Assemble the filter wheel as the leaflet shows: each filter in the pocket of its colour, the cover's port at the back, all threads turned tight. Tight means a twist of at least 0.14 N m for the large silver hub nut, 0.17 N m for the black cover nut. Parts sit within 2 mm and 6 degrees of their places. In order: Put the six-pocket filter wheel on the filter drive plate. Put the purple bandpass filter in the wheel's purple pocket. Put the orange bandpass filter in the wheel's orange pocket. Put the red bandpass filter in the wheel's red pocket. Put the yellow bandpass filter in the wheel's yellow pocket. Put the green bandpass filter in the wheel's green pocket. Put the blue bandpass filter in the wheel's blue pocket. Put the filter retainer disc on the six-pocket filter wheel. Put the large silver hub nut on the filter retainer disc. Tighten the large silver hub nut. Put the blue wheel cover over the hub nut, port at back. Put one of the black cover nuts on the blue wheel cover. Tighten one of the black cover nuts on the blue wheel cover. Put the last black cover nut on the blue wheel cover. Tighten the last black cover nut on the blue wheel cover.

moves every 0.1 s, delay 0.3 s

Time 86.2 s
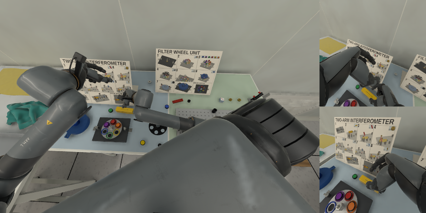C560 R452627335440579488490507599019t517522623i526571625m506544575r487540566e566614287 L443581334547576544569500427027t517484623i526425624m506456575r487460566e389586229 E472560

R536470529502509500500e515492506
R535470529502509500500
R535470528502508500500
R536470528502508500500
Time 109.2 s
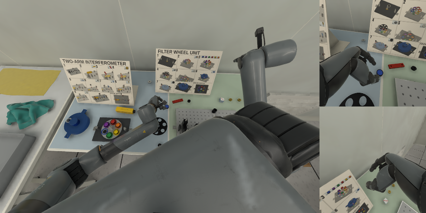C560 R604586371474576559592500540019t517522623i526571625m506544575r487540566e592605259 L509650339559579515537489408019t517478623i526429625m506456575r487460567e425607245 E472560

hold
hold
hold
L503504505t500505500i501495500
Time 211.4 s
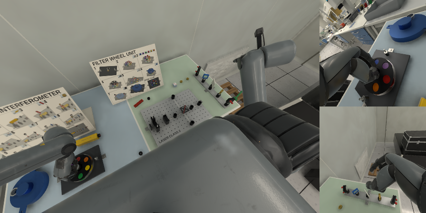C560 R604586371474577559592500540019t517522623i526571625m506544575r487540566e593605259 L395652249499600500512500599017t521469623i525438623m506434624r486458556e376547212 E472560

L507500498500519499500
L506500498500515500500
Lt490479492
L508500497
Li500504499m500516494
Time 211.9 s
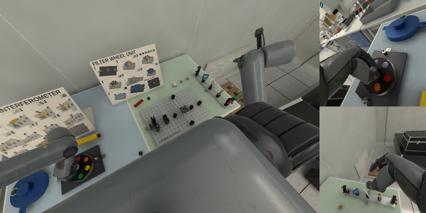C560 R604586371474577559592500540019t517522623i526571625m506544575r487540566e593605259 L395652249499600500528500596017t521469623i525438624m506433624r486458556e376547212 E472560

L509500496499501498500t493484495i500503499m500512496
Lt498495499i500501500m500504499
L508500496499501497500t500501500i500499500m500499500
Lt500501500i500499500
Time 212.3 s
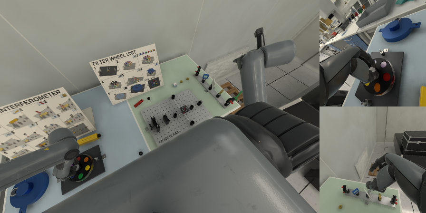C560 R604586371474577559592500540019t517522623i526571625m506544575r487540566e593605259 L395652249499600500531500595016t520469623i525440623m506433625r486458556e376547212 E472560

L507500497t498502500i500499500m500498500
Lt497502500i500499500m500498500
L505499498t497505500i501494500m500495500r500501502
L504494498500499499500t496507500i501491500m500495500r500501505
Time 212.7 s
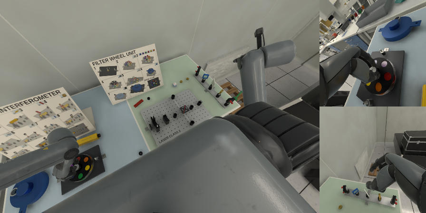C560 R604586371474577559592500540019t517522623i526571625m506544575r487540566e593605259 L395652249501600500532500595022t522472623i525437624m506431625r486458556e376547212 E472560

L503490498t496508500i501490500r500500506
L501489499t498504500i501494501r500501505
L499490500i500498501r500501505
L499494500i500501500r500501504
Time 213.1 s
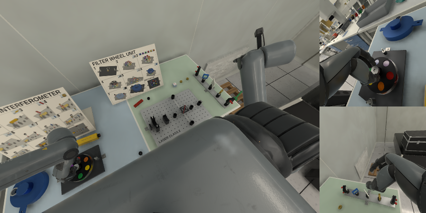C560 R604587371474576559592500540019t517522623i526571625m506544575r487540566e592605259 L396650249502600500531500595036t518479624i526428624m506426625r487459561e376546211 E472560

L500498500
Lr500500502
hold
L500499500
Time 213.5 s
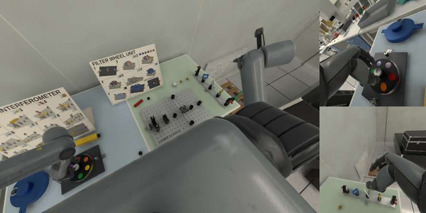C560 R604587371474576559592500540019t517522623i526571625m506544575r487540566e592605259 L396647248502600499531500595038t517481623i526426624m506426625r487459566e376544210 E472560

R500495500 L500495500e500492502
R500487500e500490502 L500488500e500485503
R500480500e500482502 L500481500e500480501
R500475500e501478502 L500475500e500478499
R500474499e502477502 L500474500e500476498
R500477499e501479501 L500477499e500478499
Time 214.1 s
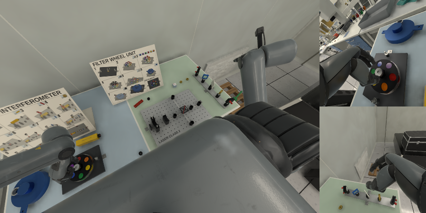C560 R604586371474576559592500540019t517522623i526571625m506544575r487540566e593603260 L396646248502600500531500595038t517481623i526426624m506426625r487460567e376542211 E472560

R500480500e500480500 L500480500e500480500
R500481500e499480499 L500481500e500481501
R500485500e498481497 L500485500e500483503
R500493500e498488496 L500493500e500490503
